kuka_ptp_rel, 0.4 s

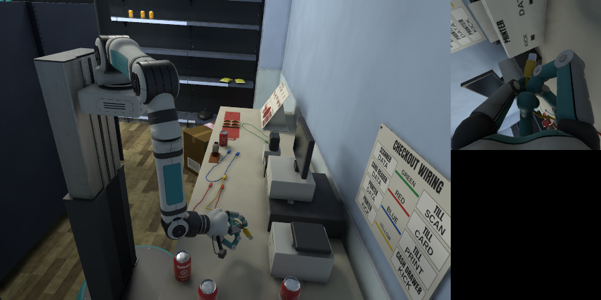R joints 51 86 88 98 69 79, 544 -228 103, 82 46 -34, -55 79 -28, 24, tips 0 23 111, 19 -10 106, 8 6 134, 16 -21 79, -3 -1 142. Torso joints 981. Base. Camera 507 -940 760, -5 88 -46, 99 9 5

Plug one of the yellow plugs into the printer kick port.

PTP_REL {A1 0.21, A2 0.72, A3 -0.36, A4 0.49, A5 1.66, A6 2.82}
